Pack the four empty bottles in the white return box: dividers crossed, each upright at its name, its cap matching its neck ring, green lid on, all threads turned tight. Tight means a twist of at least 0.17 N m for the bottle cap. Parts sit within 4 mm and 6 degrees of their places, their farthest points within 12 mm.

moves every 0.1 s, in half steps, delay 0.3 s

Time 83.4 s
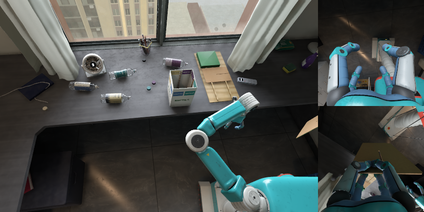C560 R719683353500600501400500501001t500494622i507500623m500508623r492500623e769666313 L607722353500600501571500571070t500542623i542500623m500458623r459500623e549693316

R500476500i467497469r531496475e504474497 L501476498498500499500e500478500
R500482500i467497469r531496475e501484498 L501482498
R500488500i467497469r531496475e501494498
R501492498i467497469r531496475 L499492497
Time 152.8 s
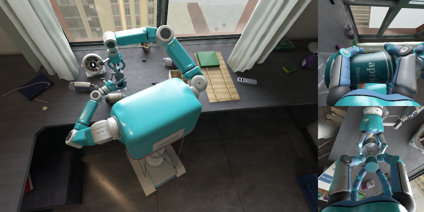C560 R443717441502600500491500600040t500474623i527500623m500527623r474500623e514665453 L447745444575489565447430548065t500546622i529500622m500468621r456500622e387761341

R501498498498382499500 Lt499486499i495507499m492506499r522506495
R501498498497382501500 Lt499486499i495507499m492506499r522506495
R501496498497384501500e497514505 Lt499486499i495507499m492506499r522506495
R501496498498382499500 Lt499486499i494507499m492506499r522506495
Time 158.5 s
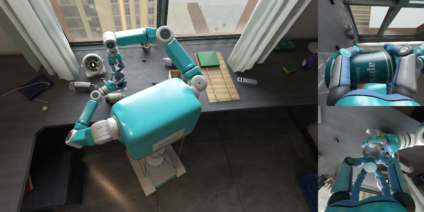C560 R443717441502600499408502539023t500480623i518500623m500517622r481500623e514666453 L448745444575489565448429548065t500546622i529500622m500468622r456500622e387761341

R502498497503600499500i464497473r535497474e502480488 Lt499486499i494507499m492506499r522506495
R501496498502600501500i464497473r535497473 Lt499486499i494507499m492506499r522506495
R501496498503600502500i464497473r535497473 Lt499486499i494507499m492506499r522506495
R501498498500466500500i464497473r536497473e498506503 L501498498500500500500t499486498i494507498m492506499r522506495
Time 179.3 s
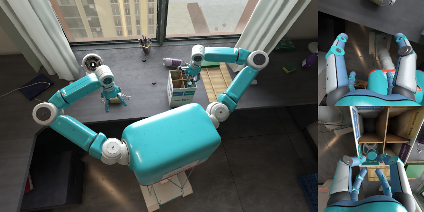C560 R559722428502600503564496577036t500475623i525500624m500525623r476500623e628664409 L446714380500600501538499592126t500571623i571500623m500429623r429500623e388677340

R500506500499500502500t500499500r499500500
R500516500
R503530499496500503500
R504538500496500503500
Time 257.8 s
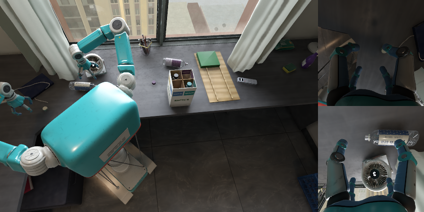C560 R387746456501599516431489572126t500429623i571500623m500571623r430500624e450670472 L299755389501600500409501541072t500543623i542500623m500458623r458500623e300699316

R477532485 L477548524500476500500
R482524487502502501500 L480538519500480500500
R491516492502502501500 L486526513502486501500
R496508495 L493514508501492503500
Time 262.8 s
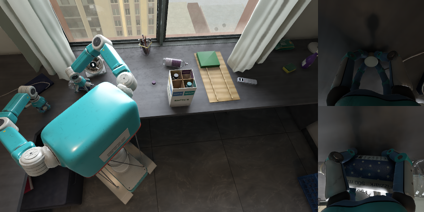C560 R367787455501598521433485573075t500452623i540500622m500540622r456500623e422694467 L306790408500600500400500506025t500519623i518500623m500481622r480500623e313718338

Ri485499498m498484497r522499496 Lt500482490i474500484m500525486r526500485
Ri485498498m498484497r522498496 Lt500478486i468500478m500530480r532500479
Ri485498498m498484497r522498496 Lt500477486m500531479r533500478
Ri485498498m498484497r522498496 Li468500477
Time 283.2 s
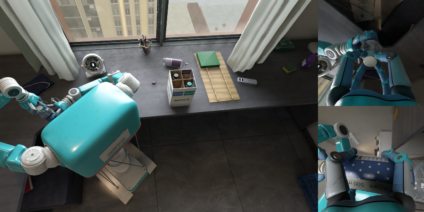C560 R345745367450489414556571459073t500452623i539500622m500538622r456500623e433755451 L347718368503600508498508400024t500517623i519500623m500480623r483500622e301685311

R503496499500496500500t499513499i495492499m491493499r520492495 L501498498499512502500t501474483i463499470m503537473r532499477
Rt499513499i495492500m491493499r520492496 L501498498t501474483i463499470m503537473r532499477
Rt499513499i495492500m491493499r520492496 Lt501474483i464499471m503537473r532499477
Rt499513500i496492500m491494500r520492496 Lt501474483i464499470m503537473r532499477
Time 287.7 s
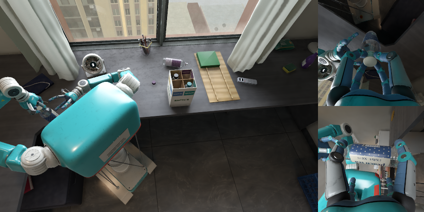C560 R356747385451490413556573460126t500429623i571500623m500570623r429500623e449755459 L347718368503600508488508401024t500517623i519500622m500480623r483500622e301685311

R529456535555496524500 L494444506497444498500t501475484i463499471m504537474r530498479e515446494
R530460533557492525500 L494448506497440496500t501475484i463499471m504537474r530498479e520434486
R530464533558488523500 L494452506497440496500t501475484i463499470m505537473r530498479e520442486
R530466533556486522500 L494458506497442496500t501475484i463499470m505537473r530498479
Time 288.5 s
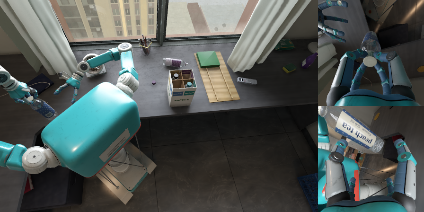C560 R367734398454538419529592526126t500429623i571500623m500570623r429500623e454717478 L344699371502600506559504419024t500517623i519500622m500480623r483500622e306668309

R530472533554468514500 L494468506497440498500t501475484i463498470m505537473r530498479
R527472534552466513500 L494468506498440499500t501475484i463498470m505537473r530498479e514470496
R528474532549464511500 L494472506498442499500t501475484i463498470m505537473r530498479e515470497
R528474532548462509500 L494472506498440499500t501475484i463498470m505537473r530498479
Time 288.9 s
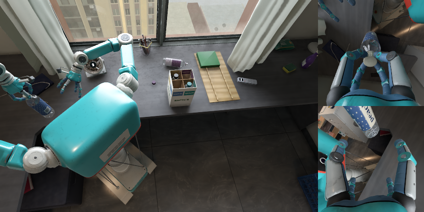C560 R373729406462563433508575566126t500429623i571500623m500570623r429500623e455701479 L343692372502600504588500453024t500517623i519500622m500480623r483500622e309662309

R528476532547460506500 L494472506498440499500t501475484i463498470m505537473r530498479
R530474533546458503500 L493472508498440499500t501475484i463498470m505537473r530498479
R531474534544456499500 L493472508498440499500t501475484i463498470m505537473r530498479
R532474536542454498500 L493472508498440499500t501475484i463498470m505537473r530498479
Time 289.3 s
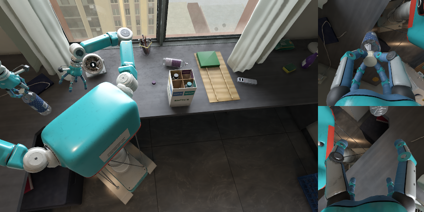C560 R379724413473583451482545587126t500429623i571500623m500570623r429500623e455690478 L341686374501600503600499497024t500517623i519500622m500480623r483500622e313656309

R534476537541452496500 L493472508498440499500t501475484i463498470m505537473r530498479
R536474538539452492500 L492472507497442501500t501475484i463498470m505537473r530498479e521474503
R536474541536454488500 L492470507497444501500t501475484i463498470m505537474r530498480
R536476538532458488500 L493470508498450499500t501475484i463498470m505537474r530498480
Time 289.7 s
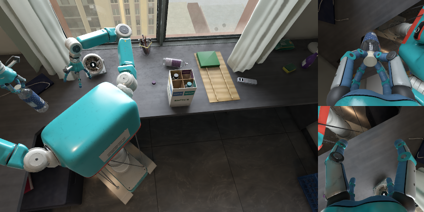C560 R386720422485595474451516586126t500429623i571500623m500570623r429500623e453682477 L339680376501600502591498541024t500517623i519500622m500480623r483500622e316651310

R529480530522470489500 L494478506500464500500t501475484i463498470m505537473r530498479
R519486520513482493500 L496486503499480502500t501475484i463498470m505537473r530498480
R508492509506492497500 L500492500499492502500t501475484i463498470m505537473r530498480
L503496499500498500500t501475484i463498470m505537474r530498480
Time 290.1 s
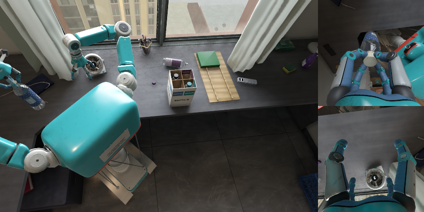C560 R394715431498600496426501568126t500429623i571500623m500570623r429500623e453677475 L338675377501600501568499573024t500517623i519500622m500480623r483500622e320647311

L501498498t501475484i463498470m505537474r530498480
Lt501475484i463498470m505537473r530498480
Lt501475484i463498470m505537473r530498480
Lt501475484i463498470m505537473r530498480
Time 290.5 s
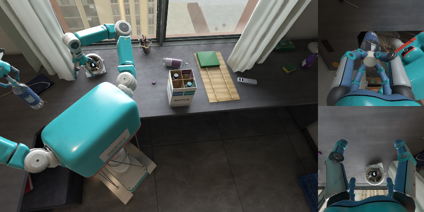C560 R396714433500600500423500563126t500429623i571500623m500570623r429500623e453676475 L337674378500600500564500577024t500517623i519500622m500480623r483500622e321646312

Lt501475485i463498470m505537474r530498480 B497500503
Lt501475485i463498470m505537474r530498480 B490500510
Lt501475484i463498470m505537473r530498480 B481500521
Lt501475484i463498470m505538473r529498480 B472500532
Lt501475484i463498470m505538473r529498480 B463500542
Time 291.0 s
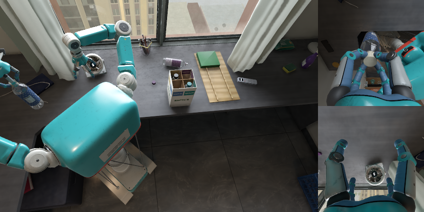C560 R396714433500600500423500564126t500429623i571500623m500570623r429500623e453676475 L337674378500600500564500577024t500517623i519500622m500480623r483500622e321646311

Lt501475484i463498470m505537473r529498480 B455500552
R501498498 L502498497t501475484i463498470m505537474r529498480 B448501561
L503496495500498500500t501475484i463498470m505537473r529498480 B443501571
Lt501475484i463498470m505537473r529498480 B438501582
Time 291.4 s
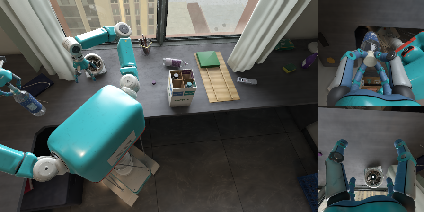C560 R399714424500600500418500558126t500429623i571500623m500570623r429500623e453676470 L345674364500600500558500581024t500517623i519500622m500480623r483500622e334646297

R501498498 Lt501475484i463498470m505537473r529498480 B434501591
L500498500t501475484i463498470m506537473r529498480 B431500598
Lt501475484i463498470m506537473r529498480 B430501601
Lt501475484i463498470m506537473r529498480 B429502601
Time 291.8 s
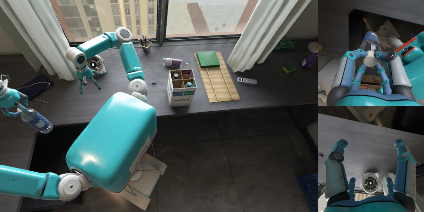C560 R409714406500600500411500546126t500429623i571500623m500570623r429500623e455676459 L363674339500600500545499589024t500517623i519500622m500480623r483500622e361646271

R500498500 Lt501475484i463498470m506537473r529498480 B430503599
Lt501475484i463498469m506537473r529498480 B432504596
Lt501475484i463498469m506537473r529498480 B436505592
Lt501475484i463498470m506537474r529498481 B441506588
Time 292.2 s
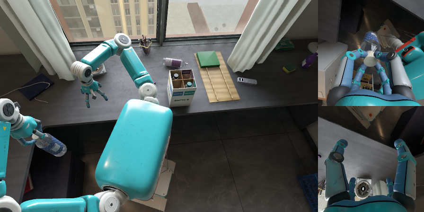C560 R420714384500600500403500526126t500429623i571500623m500570623r429500623e454676446 L389674309500600501526499597024t500517623i519500622m500480623r483500622e402646243

Lt501475484i463498470m506537474r529498481 B447507582
Lt501475484i463498469m506537473r529498480 B454508574
Lt501475484i463498470m506537473r529498481 B463509566
R499498502 Lt501475484i463498469m506537473r529498480 B472510556
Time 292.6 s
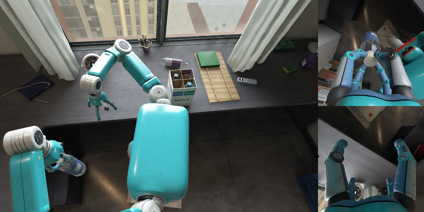C560 R433714367500600500400500508126t500429623i571500623m500570623r429500623e456676434 L418674288500600501507499600024t500517623i519500622m500480623r483500622e442646225

Lt501475485i463498470m506537474r529498481 B482511547
L496498503t501475485i463498470m506537474r529498481 B491512536
R498498499 Lt501475484i463498470m506537473r529498481 B492512517
R498500503 L496500503500502500500t501475484i463498470m506537473r529498481 B485513496
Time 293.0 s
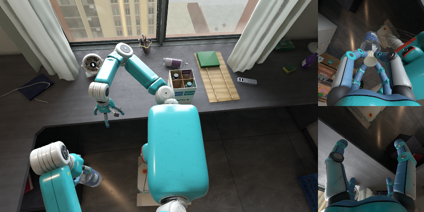C560 R443714359500600500400500497126t500429623i571500623m500570623r429500623e458676428 L436674278500600501497499600024t500517623i519500622m500480623r483500622e466646218

Lt501475484i463498470m506537473r529498481 B476513488
L516492504t502475484i463498470m506537473r529498481 B468510490
Lt502475484i463498470m506537474r529498481 B461508485
Lt502475484i463498470m506537474r529498481 B454507476
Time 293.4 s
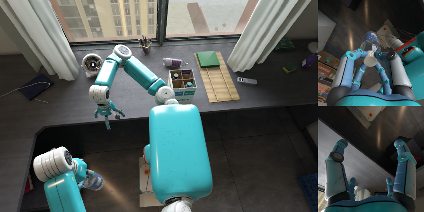C560 R445715358501600500400501496126t500429623i571500623m500570623r429500623e461676427 L438675277501600501496499600024t500517623i519500622m500480623r483500622e472646218

Lt502475484i463498470m506537473r529498481 B447505467
L506494501t502475484i463498470m506537473r529498481 B441504459
R507494499 Lt502475484i463498469m506537473r529498481 B437502449
Lt502475484i463498469m506537473r529498481 B434501441
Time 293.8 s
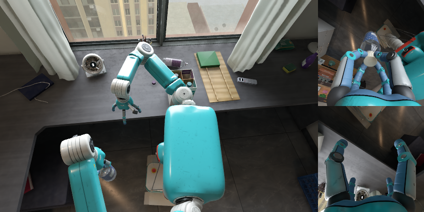C560 R468714365500600500400500507126t500429623i571500623m500570623r429500623e491676433 L453674286500600501507499600024t500517623i519500622m500480623r483500622e479646223

L499500502t502475484i463498469m506537473r529498481 B432500431
Lt502475484i463498469m506537473r529498481 B432500424
R503498499 Lt502475484i463498469m506537473r529498481 B432498422
Lt502475484i463498469m506537473r528498481 B433498418
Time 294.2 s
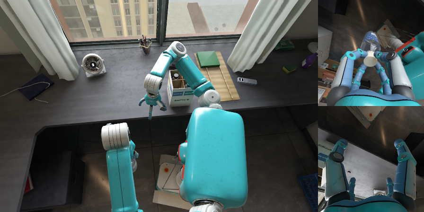C560 R505714371500600500402500521126t500429623i571500623m500570623r429500623e536676435 L478674295500600501521499598024t500517623i519500622m500480623r482500622e494646229

Lt502475484i463498469m506537473r528498481 B435497414
L499498502t502475484i463498469m506537473r528498481 B439497413
Lt502475484i463498469m506537473r528498481 B444497415
Lt502475484i463498469m506537473r528498481 B450496418
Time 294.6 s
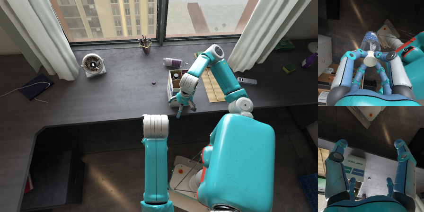C560 R545714372500600500407500537126t500429623i571500623m500570623r429500623e587676430 L506674302500600501537500593024t500517623i519500622m500480623r482500622e510646234

Lt502475484i463498469m506537473r528498481 B456495424
Lt502475484i463498469m506537473r528498481 B464495432
L498498499t502475484i463498469m506537473r528498481 B472494441
Lt502475484i463498469m506537473r528498481 B480493449
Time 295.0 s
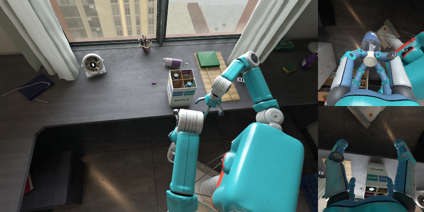C560 R580714369500600500414500552126t500429623i571500623m500570623r429500623e630676419 L530674306500600501552500586024t500517623i519500622m500480623r482500622e523646238

R497498501 Lt502475485i463498470m506537474r528498482 B489493458
L498498499t502475485i463498470m506537474r528498482 B498492470
R496498503 Lt502475484i463498469m506537473r528498481 B508491481
Lt502475484i463498469m507537473r528498481 B517490488
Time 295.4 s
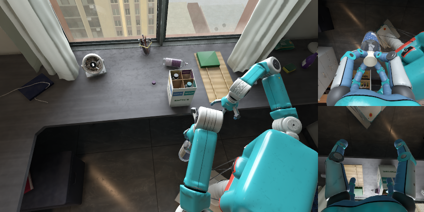C560 R599714365500600500420500560126t500429623i571500623m500570623r429500623e654676410 L542674308500600501560499580024t500517623i519500622m500480623r482500622e529646241

R497500501 L497500501t502475484i463498469m507537473r528498481 B526490497
R496500500 Lt502475485i463498470m507537474r528498482 B534490499
Lt502475485i463498470m507537474r528498482 B541490493
Lt502475484i463498469m507537473r528498481 B549490488
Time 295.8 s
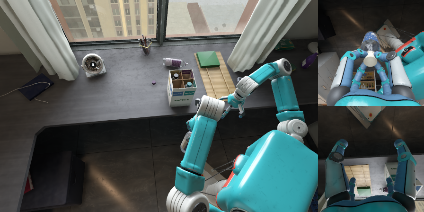C560 R606714370500600500427500568126t500429623i571500623m500570623r429500623e665676409 L544674318500600501568499573024t500517623i519500622m500480623r482500622e524646254

Lt502475484i463498469m507537473r528498481 B555490484
Lt502475484i463498469m507537473r528498481 B560490480
Lt502475484i463498469m507537474r528498482 B565490478
R502498501 L502498501t502475484i463498469m507537474r528498482 B568489477
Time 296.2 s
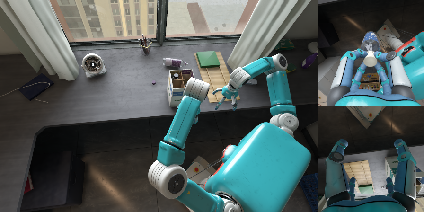C560 R600714384500600500432500573126t500429623i571500623m500570623r429500623e662676418 L534674337500600501574499568024t500517623i519500622m500480623r482500622e509646274

Lt502475485i463498470m507537474r528498482 B570489474
L501498503t502475485i463498470m507537474r528498482 B570488474
Lt502475485i463498470m507537474r528498482 B569488476
Lt502475484i463498469m507537473r528498482 B567487478
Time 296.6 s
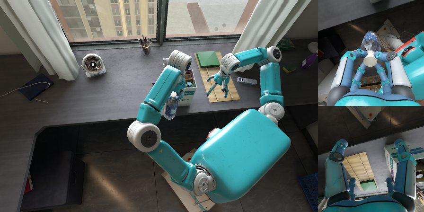C560 R593714407500600500442500581126t500429623i571500623m500570623r429500623e659676433 L522674369500600501581499558024t500517623i519500622m500480623r482500622e490646309

Lt502475484i463498469m507537473r528498482 B564487479
Lt502475484i463498469m507537474r528498482 B560486482
Lt502475484i463498469m507537474r528498482 B554486486
Lt502475484i463498469m507537474r528498482 B548485491
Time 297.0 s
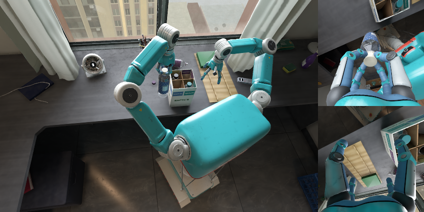C560 R590714433500600500454500589126t500429623i571500623m500570623r429500623e659676449 L514674405500600501589499546024t500517623i519500622m500480623r482500622e473646351

Lt502475484i463498469m507537473r528498482 B540485495
Lt502475484i463498469m507537473r528498482 B532484500
Lt502475484i463498469m507537474r528498482 B524483506
Lt502475484i463498469m507537474r528498482 B515483512
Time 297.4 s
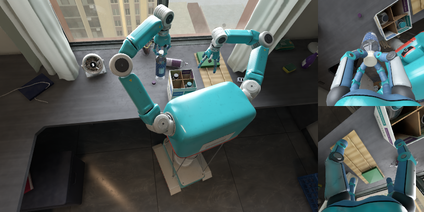C560 R589714454500600500464500593126t500429623i571500623m500570623r429500623e659676462 L510674435501600500593499536024t500517623i519500622m500480623r482500622e464646385

L501496494t502475484i463498469m507537474r528498482 B505482517
Lt502475484i463498469m507537473r528497482
Lt502475484i463498469m507537473r528497482
Lt502475484i463498469m507537474r528497482
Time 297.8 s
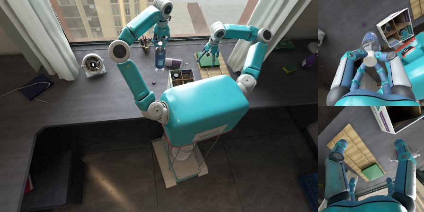C560 R589714465500600500469500595126t500429623i571500623m500570623r429500623e660676469 L510674449500600500595500531024t500517623i519500622m500480623r482500622e461646401

Lt502475484i463498469m507537474r527497482
Lt502475484i463498469m507537474r527497482
Lt502475484i463498469m507537474r527497482
Lt502475484i463498469m507537474r527497482
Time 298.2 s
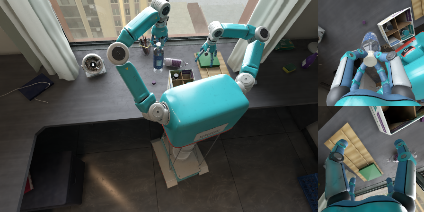C560 R586714465500600500465500594126t500429623i571500623m500570623r429500623e656676473 L507674447500600500594499534024t500517623i519500622m500480623r482500622e460646398

Lt502475484i463498469m507537474r527497482
Lt502475484i463498469m507537474r527497482
Lt502475484i463498469m507537474r527497482 B500500500
L508490493500506500500t502475484i463498469m507537474r527497482
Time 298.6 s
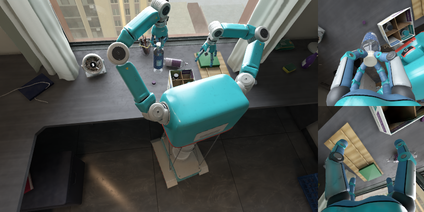C560 R586714466500600500465500594126t500429623i571500623m500570623r429500623e656676473 L507674447500600500594499534024t500517623i519500622m500480623r482500622e460646398

L519484490500516500500t502475484i463498469m507537474r527497482
L541478472500532500500t502475484i463498469m507537474r527497482e519486499
R504496493 L559476460502548501500t502475484i463498469m507537474r527497482e528476495
L565486461502556501500t502475484i463498469m507537474r527497482e528480500
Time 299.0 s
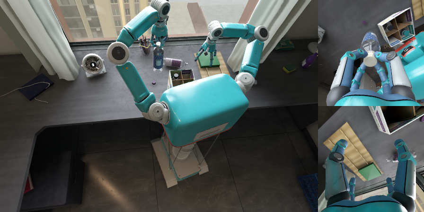C560 R585714467500600500465500594126t500429623i571500623m500570623r429500623e656676474 L507674448501600500594499533024t500517623i519500622m500480623r482500622e460646399

R502498501 L567496462500560500500t502475484i463498469m507537474r527497482e527490508
L568504460498562499500t502475484i463498469m507537474r527497482e525498516
L568508456500562500500t502475484i463498469m507537474r527497482e524500518
L565518458500558500500t502475484i463498469m508537474r527497483e523504520
